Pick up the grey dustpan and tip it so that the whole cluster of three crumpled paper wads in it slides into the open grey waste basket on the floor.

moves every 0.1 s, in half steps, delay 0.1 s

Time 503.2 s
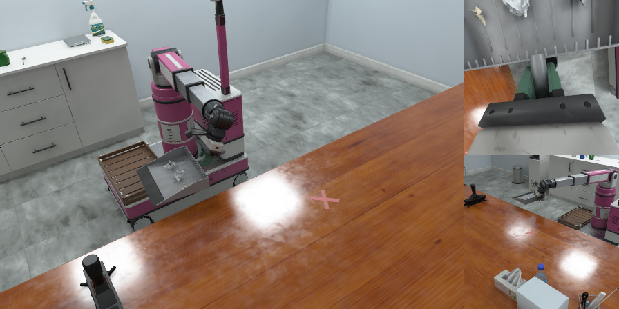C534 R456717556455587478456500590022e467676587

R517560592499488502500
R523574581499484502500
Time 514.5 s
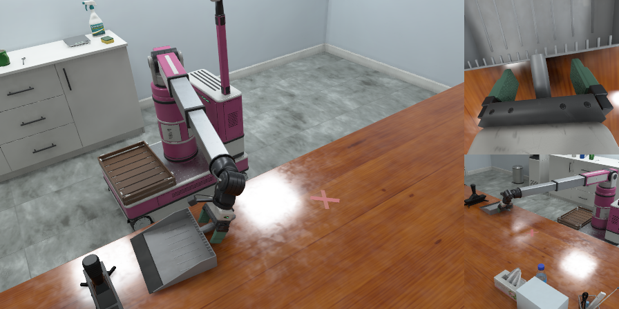C534 R464728474456587478456500590094e477686508

R512466507
R521446512
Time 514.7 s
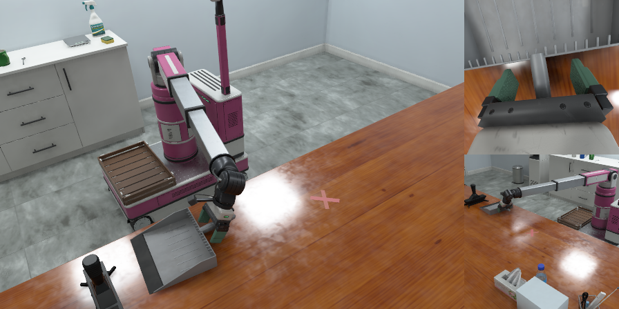C534 R465727474456587478456500590094e477685508

R528426517
R533410519
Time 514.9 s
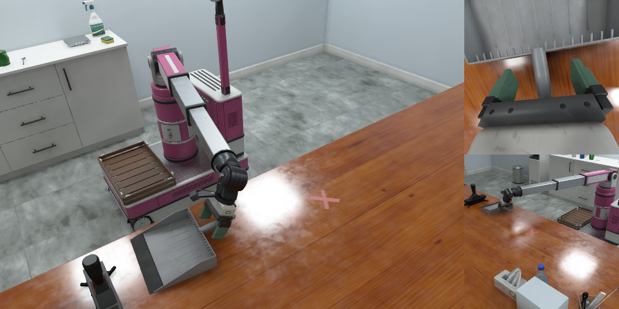C534 R467722475456587478456500590094e480681509

R535408520
R532418516
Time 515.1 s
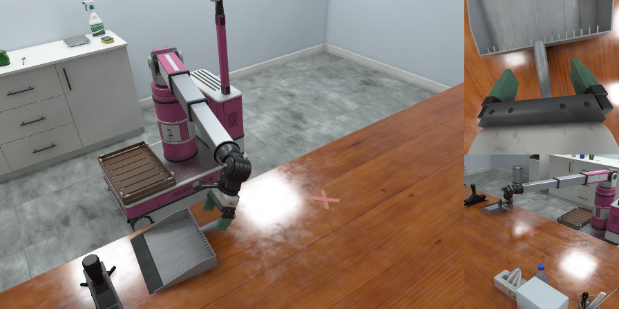C534 R470714477456587478456500590094e483673511

R525434514
R516456508
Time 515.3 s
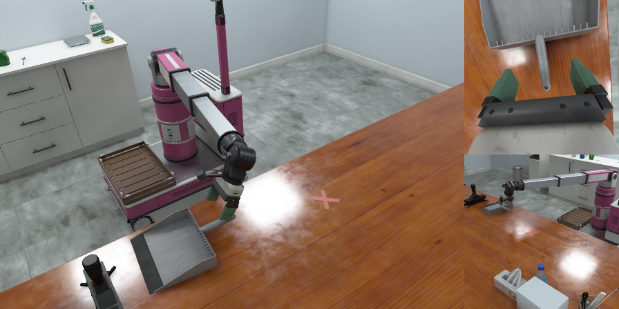C534 R474705478456587478456500590094e486665513

R507474505
hold
